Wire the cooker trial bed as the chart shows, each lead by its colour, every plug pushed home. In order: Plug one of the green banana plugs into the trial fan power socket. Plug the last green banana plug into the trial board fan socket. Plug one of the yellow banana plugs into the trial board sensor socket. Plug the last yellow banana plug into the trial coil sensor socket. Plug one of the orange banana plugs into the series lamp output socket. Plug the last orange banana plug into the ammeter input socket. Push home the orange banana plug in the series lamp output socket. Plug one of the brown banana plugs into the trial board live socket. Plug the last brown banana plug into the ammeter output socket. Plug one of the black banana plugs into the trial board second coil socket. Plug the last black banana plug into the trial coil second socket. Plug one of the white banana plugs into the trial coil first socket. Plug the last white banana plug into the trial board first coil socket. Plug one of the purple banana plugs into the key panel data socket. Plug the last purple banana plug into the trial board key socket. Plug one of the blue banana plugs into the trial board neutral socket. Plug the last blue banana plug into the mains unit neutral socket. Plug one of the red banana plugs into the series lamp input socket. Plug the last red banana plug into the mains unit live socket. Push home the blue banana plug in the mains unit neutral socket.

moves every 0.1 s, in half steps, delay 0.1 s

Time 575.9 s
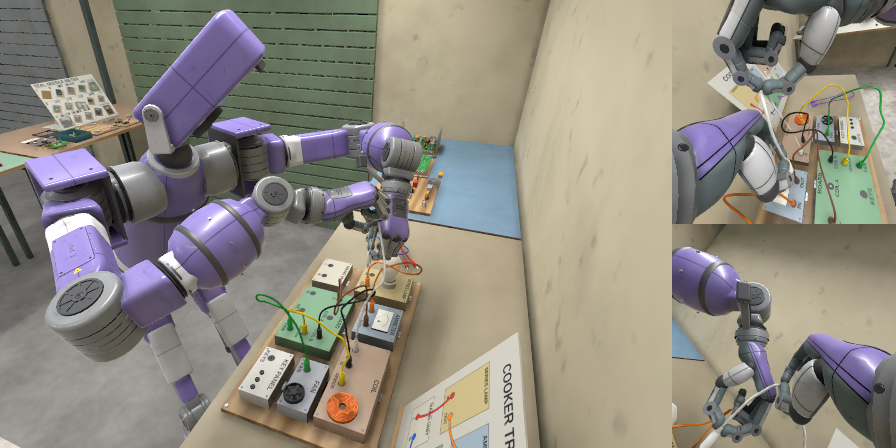C531 R522592409562576518574435517000t517538607i519551608m506545564r490543556e422592345 L519618419464593505478486597000t518464606i520447608m506456573r490460565e516584511

Rt501505497i501496497m500499501r500499501 Lm500500497r500500497
Rt500500498i500503499m500498503r500498504 Lm500500497r500500497
Rt500493499i499512500m500498507r500497507 Li502511493m500500497
Rt500489500i498515500m500500505r500499505 Lt501489494m500500497r500500497
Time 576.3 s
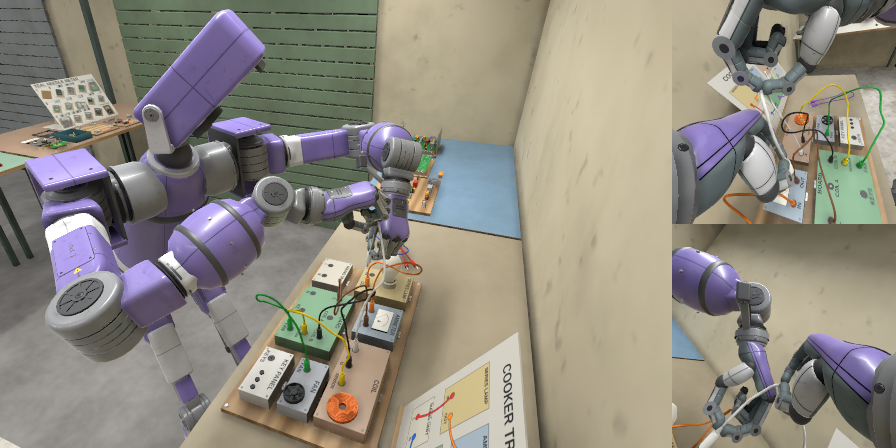C531 R522592409562576518574435517000t518538607i519552608m506544565r490542557e422592345 L519618419464593505478486597000t518464606i519448609m506456570r490460562e516584511

Rm500500503r500499506
Ri499506500m500500505 Lm500500497r500499497
Rt500498500
Lm500500497r500499498
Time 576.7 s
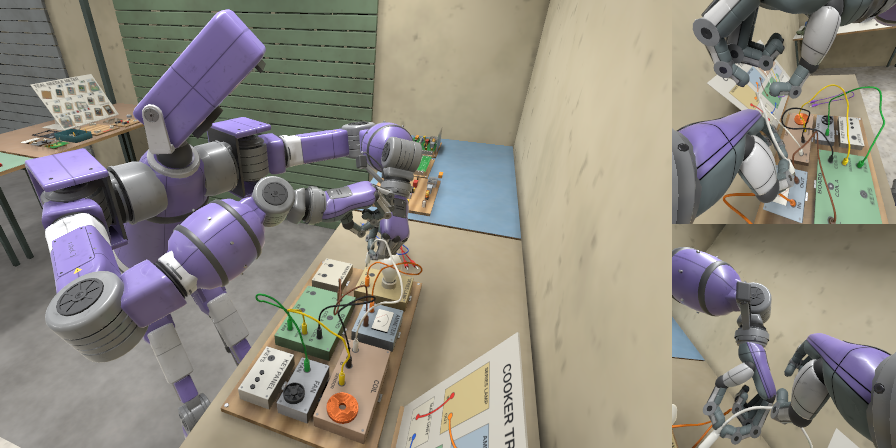C531 R522592409562576518574435517012t518528607i517566608m506543571r490540565e422592345 L519618419464593505478486597000t517464606i520448609m507456566r490459558e516584511

R494494499
R482480496
R471472489500496500500 L490502499m500499499r500499499
R460478477500488498500 L470510501498500500500
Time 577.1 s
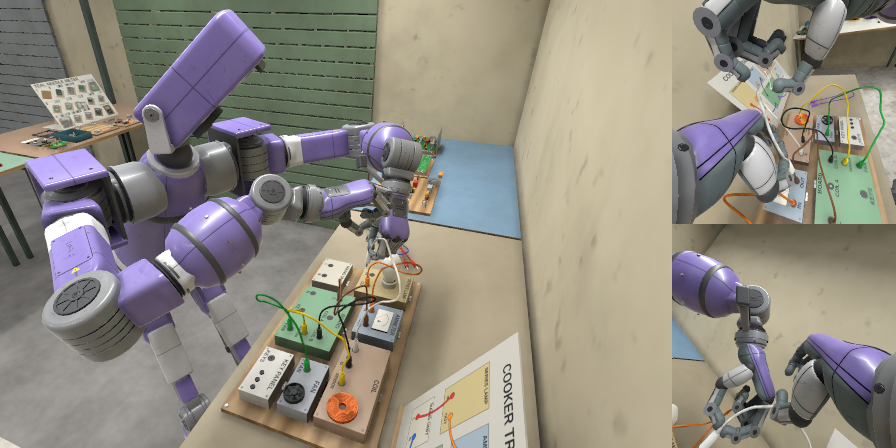C531 R520590409562576518574435517013t518527607i517567608m506543574r490540566e421591344 L519618419464593505478486597000t517464606i520448609m507456564r490458556e516584511

R451496466500482496500e432484462 L447516504494502497500
R447518456501474494500 L429522504492502497500
R449534454501472494500 L427526504490502497500
R462536459502478496500 L437526507490504497500
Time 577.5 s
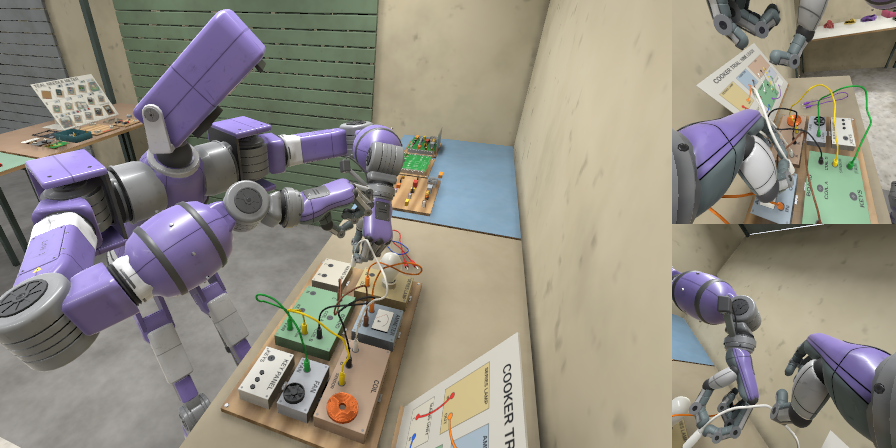C531 R510589402561574526569433527013t518527607i517567608m506543574r490540566e407587337 L509621420465594502479490597000t517464606i520448609m507455563r490457556e514584515

R475530471502486498500 L451524509492502497500
R478528477500488498500e467478492 L457526507492502499500
R479530473500488498500e469508492 L455532507494502499500
R477534469500486498500 L449540510494502497500
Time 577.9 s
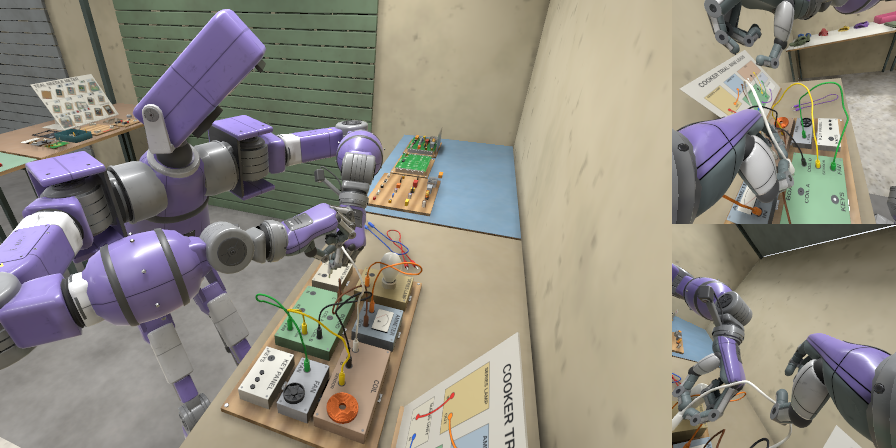C531 R503597395559572536563431536013t518527607i517567608m506543574r490540566e394584333 L496628421468595496481497598000t517464606i520448609m507455563r490457556e511586522

R475536471500484496500 L451550510
R476534477500486496500 L471562507498502500500
R484526484500490496500 L494568501
R491514493500494498500 L504570500
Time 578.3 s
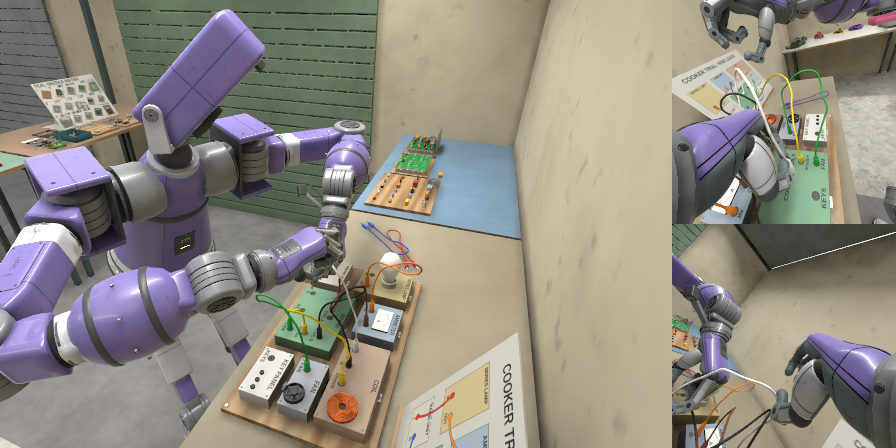C531 R498603390557571541558429541013t518527607i517567608m506543574r490540566e390599333 L488637423469595494482500598000t517464606i520448609m507455563r490457556e509588524

L510564497
R500500500 L525546493
L535532492
L537520492
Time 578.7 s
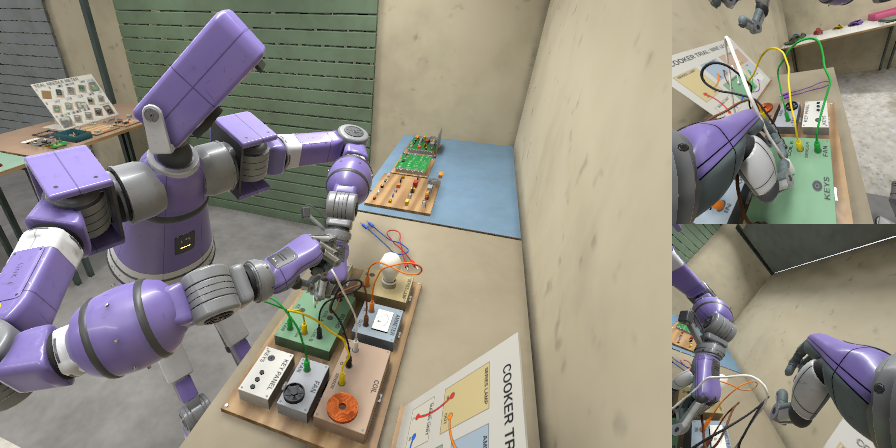C531 R497605389557570543556429542013t518527607i517567608m506543574r490540566e388603334 L491651422468595495482500598000t517464606i520448609m507455563r490457556e510591522

L531512491
L517504494
L504500498
hold
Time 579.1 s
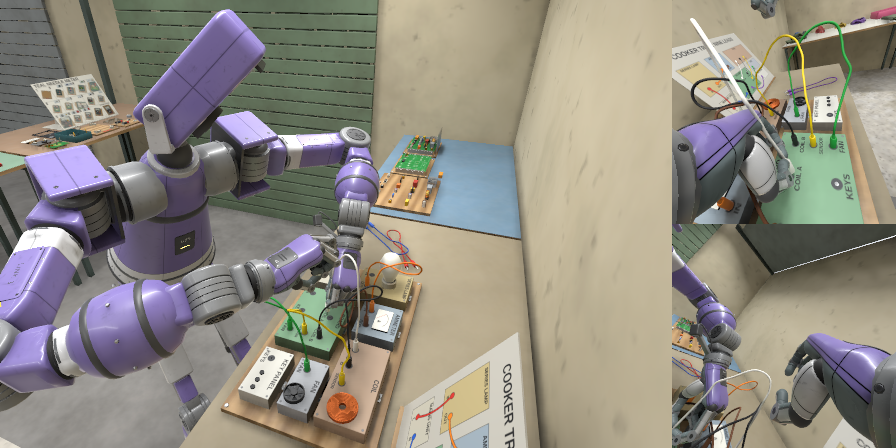C531 R497605389557570543556429542013t518527607i517567608m506543574r490540566e389603334 L497654420468595495482500598000t517464606i520448609m507455563r490457556e512592520

hold
L502500500498498496500
L504500500497500492500
L504502500495500491500
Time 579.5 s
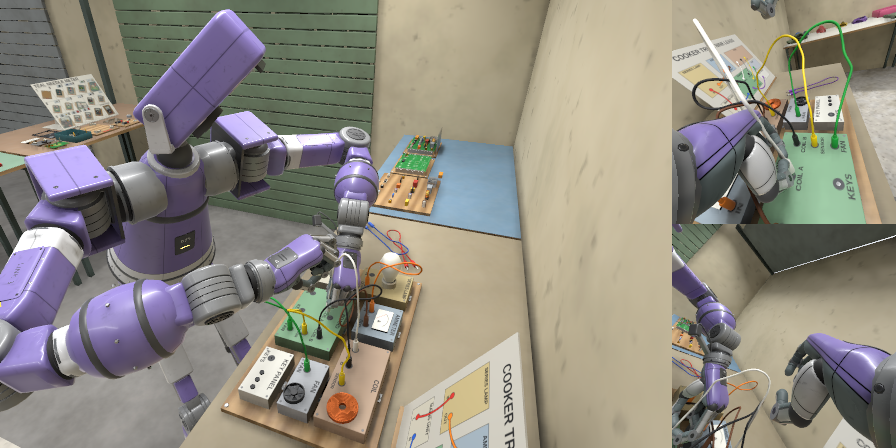C531 R497605389557570543556429542013t518527607i517567608m506543574r490540566e389603334 L497654420471596493482501598000t517464606i520448609m507455563r490457556e511592520

L502502500495500491500
L502504500
L502504500500500498500
L500506500
